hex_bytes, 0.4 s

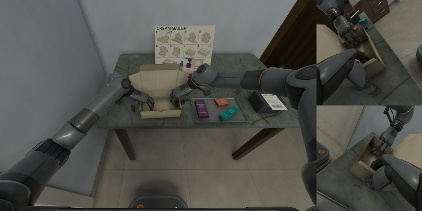R 115 547 472, 1 100 0, -100 1 -3, 6, tips 17 37 120, 25 58 122, 6 61 122, -14 64 120. L -90 562 448, -3 100 -1, -99 -3 -16, 85, tips 17 4 123, 28 -97 125, 6 -98 125, -17 -98 121. Base. Head 0 50. Camera 1333, 0 76 65, 100 0 0

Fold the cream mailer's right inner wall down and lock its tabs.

8007C98197F480780BFEB8018517E67FD7BA7ED8007BB7F78027DF8008008008008008008001B0800800800800800800800800800800800800800800803800800
